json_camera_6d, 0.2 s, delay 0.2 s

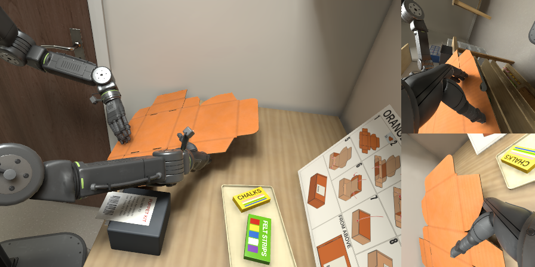R -18 31 814, -17 -45 88, 78 48 40, 81, tips 12 -11 103, 18 89 104, 3 90 105, -11 90 102, -24 88 86. L -257 0 975, 46 75 47, -4 -51 86, 81, tips 13 10 103, 18 -89 104, 3 -90 105, -11 -90 102, -24 -88 86. Base. Camera 1442, 7 -79 -60
{"right": {"position": [-0.018, 0.031, 0.814], "rotation": [0.603, -0.753, -0.263, 0.779, 0.485, 0.398], "gripper": 0.081, "thumb": [0.012, -0.011, 0.103], "index": [0.018, 0.089, 0.104], "middle": [0.003, 0.090, 0.105], "ring": [-0.011, 0.090, 0.102], "little": [-0.024, 0.088, 0.086]}, "left": {"position": [-0.257, 0.000, 0.975], "rotation": [-0.887, 0.414, 0.205, -0.041, -0.514, 0.857], "gripper": 0.081, "thumb": [0.013, 0.010, 0.103], "index": [0.018, -0.089, 0.104], "middle": [0.003, -0.090, 0.105], "ring": [-0.011, -0.090, 0.102], "little": [-0.024, -0.088, 0.086]}, "base": [0.000, 0.000, 0.000]}

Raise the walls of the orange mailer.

{"right": {"position": [-0.015, 0.020, 0.828], "rotation": [0.608, -0.744, -0.276, 0.778, 0.489, 0.395], "gripper": 0.081, "thumb": [0.012, -0.012, 0.103], "index": [0.018, 0.089, 0.104], "middle": [0.003, 0.090, 0.105], "ring": [-0.011, 0.090, 0.102], "little": [-0.024, 0.088, 0.086]}, "left": {"position": [-0.233, -0.028, 0.944], "rotation": [-0.847, 0.454, 0.278, 0.001, -0.521, 0.854], "gripper": 0.081, "thumb": [0.013, 0.011, 0.103], "index": [0.018, -0.089, 0.104], "middle": [0.003, -0.090, 0.105], "ring": [-0.011, -0.090, 0.102], "little": [-0.024, -0.088, 0.086]}, "base": [0.000, 0.000, 0.000]}
